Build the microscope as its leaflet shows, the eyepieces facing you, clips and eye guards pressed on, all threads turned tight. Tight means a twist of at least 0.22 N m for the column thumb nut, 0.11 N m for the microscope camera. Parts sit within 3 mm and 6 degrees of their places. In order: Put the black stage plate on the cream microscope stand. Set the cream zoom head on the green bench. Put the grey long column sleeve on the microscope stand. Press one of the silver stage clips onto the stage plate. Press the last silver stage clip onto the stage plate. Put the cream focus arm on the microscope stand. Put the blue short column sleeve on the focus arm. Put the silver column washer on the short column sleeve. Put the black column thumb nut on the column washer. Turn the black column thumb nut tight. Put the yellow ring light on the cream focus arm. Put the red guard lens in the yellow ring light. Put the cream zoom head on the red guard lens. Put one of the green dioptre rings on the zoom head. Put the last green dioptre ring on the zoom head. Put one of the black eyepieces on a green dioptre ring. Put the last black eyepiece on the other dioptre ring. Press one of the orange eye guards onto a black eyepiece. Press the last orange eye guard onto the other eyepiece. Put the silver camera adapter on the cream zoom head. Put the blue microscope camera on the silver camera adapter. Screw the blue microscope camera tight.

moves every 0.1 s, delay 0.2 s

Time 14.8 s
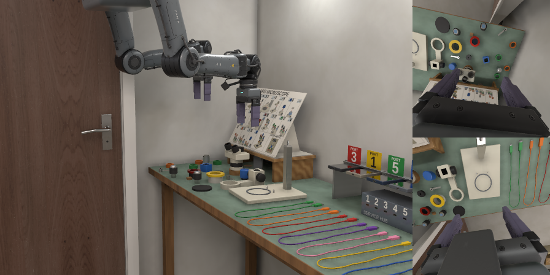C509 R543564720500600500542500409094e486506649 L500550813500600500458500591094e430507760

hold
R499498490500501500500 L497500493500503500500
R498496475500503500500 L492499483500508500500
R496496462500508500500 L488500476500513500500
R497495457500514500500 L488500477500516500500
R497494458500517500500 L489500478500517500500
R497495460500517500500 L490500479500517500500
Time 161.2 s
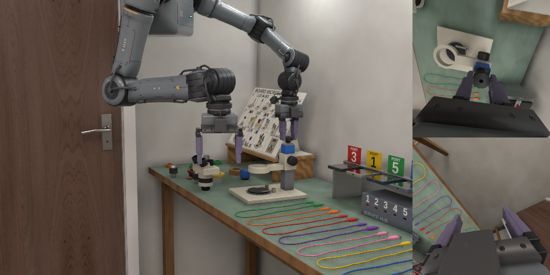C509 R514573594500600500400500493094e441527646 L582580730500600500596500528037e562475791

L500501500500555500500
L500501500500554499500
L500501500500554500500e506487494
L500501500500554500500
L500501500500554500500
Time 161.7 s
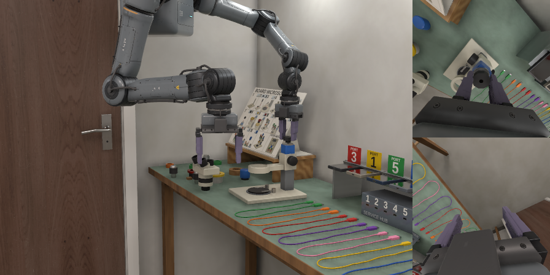C509 R514573594500600500400500493094e441527646 L582580730500600500572500431037e565469788

L500501500500554500500e506487492
L500501500500554500500
L500501500500555500500e502495497
L500501500500555500500
L500501500500554500500e501498498
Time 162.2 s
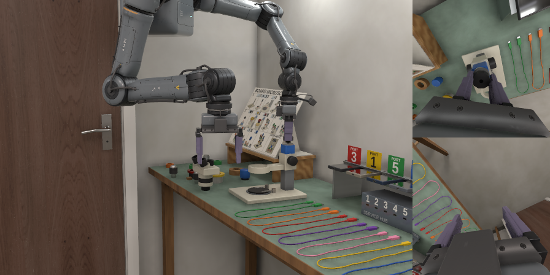C509 R514573594500600500400500493094e441527646 L582580730500600501478500403037e568462784

L500501500499554500500e498504504
L500501500500554500500e499502502
L500501500500554500500e500500500
L500501500500554500500e501498498
L500501500500554500500e500500500
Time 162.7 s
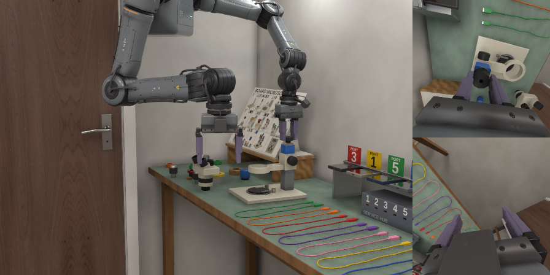C509 R514573594500600500400500493094e441527646 L582580730500600501405500470037e568462784

L500501500500551501500
L500501500500532500500
hold
hold
hold
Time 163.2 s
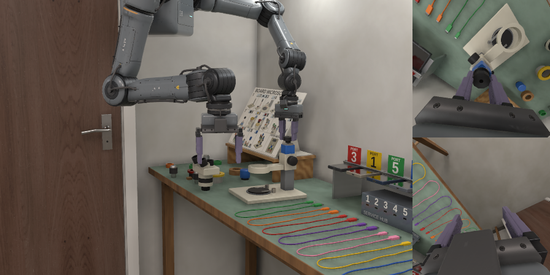C509 R514573594500600500400500493094e441527646 L582580730500600500417500555037e569460783

L500501500500500501510
L500501500500500501509
hold
hold
hold
hold
